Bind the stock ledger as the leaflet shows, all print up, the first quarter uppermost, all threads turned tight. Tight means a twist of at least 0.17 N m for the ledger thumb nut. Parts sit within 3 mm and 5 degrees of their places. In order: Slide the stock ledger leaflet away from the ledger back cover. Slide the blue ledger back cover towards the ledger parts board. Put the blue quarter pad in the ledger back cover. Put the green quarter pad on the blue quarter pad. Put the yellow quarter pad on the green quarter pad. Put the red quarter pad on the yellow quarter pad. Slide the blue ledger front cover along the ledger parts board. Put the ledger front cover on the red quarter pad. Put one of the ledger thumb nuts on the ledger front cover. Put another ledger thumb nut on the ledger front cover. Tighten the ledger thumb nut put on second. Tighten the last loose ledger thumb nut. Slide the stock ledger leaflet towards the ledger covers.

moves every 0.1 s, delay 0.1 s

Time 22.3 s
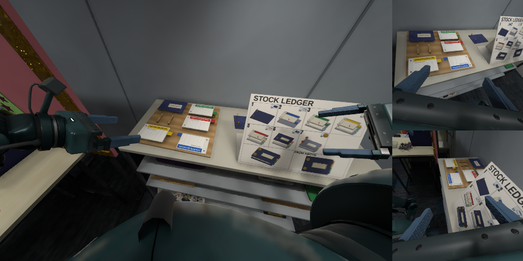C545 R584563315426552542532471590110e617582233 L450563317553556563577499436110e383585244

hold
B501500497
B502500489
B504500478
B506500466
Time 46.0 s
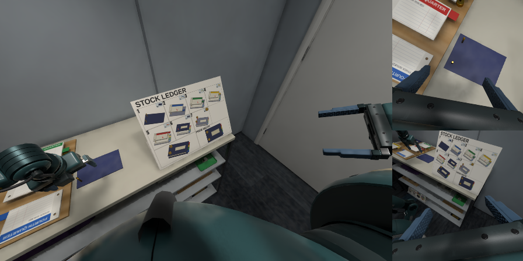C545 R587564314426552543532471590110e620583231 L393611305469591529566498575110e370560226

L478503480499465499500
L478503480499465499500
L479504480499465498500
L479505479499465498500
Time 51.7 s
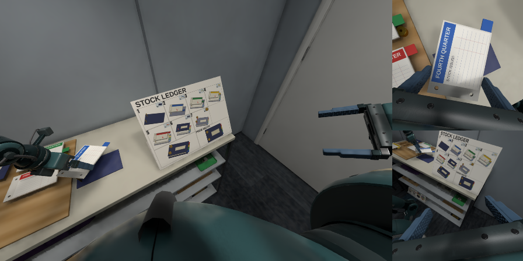C545 R587564314426552543532471590110e620583231 L389613317506593535599500484104e369557225

L508505511500536500500
L508505511501535500500
L508506510501534500500
L507506509500530500500
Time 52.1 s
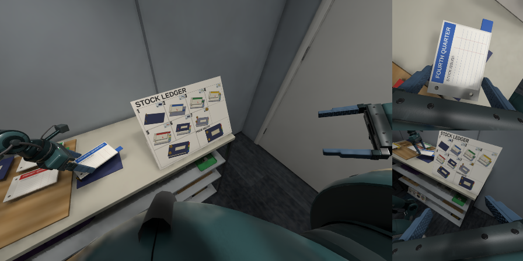C545 R587564314426552543532471590110e620583231 L393615322523593528578500438104e371563232

L505504507500523501500
L502502504500514501500
hold
hold
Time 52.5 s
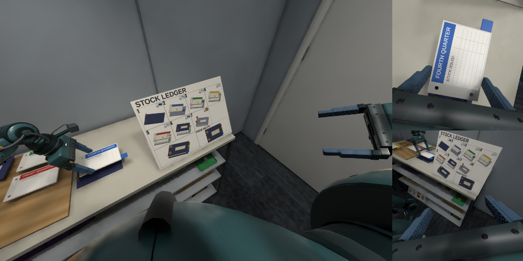C545 R587564313426552543532471590110e620583231 L395616325530593519553500415104e374566239

L501500500500500500500
hold
L499500499
L497500498
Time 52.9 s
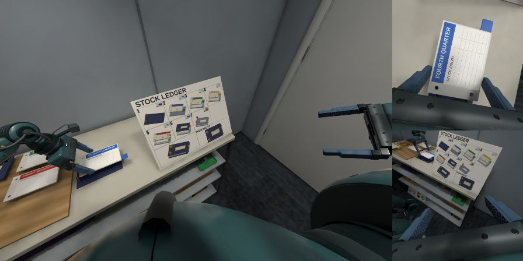C545 R587564314426552543532471590110e620583231 L395616325531593519552500415104e374566239

L495501497
L495501497
L495501497
L495501496
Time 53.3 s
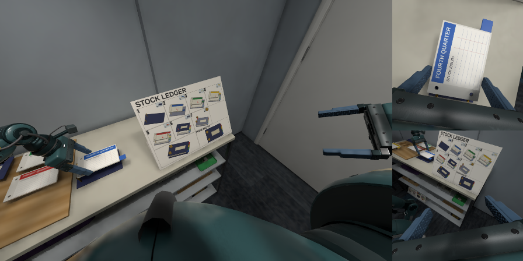C545 R587564314426552543532471590110e620583231 L393617323531593519552500415104e373566238

L495501496501500500500
L495501497
L495501497
L495501497
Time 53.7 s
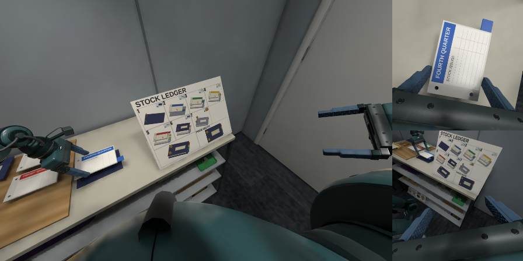C545 R587564314426552543532471590110e620583231 L391617322531593520552501415104e373565237

L495501497500499500500
L496502497
L497503498
L499503499
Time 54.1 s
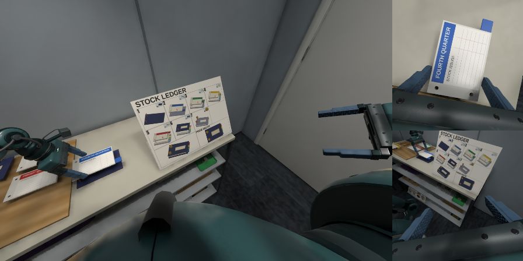C545 R587564314426552543532471590110e620583231 L389618321530593520553501415104e372565235

L500503499
L500503499
L500504500
L500505500
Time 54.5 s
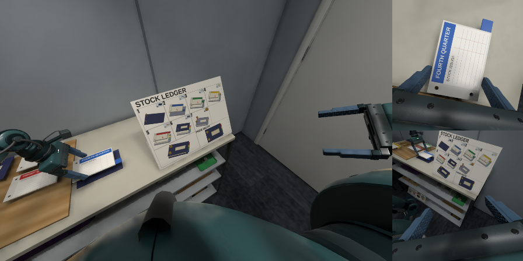C545 R587564314426552543532471590110e620583231 L389619321530593520553501415104e372565235

L500506500
L500506500
L500506500
L500506500
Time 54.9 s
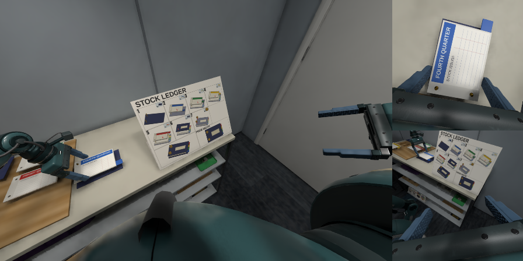C545 R587564314426552543532471590110e620583231 L389622321530593520553501415104e373566235

L500506500
L500506499
L500506499
L500506500
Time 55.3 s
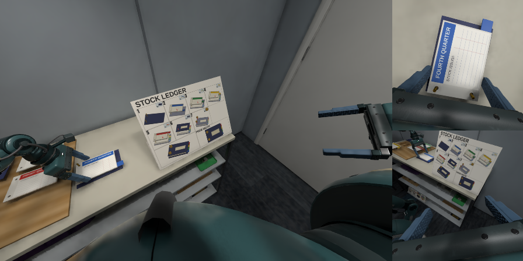C545 R587564314426552543532471590110e620583231 L389625320530593520553501415104e373567235

L500505501
L500505500
L500504500
hold
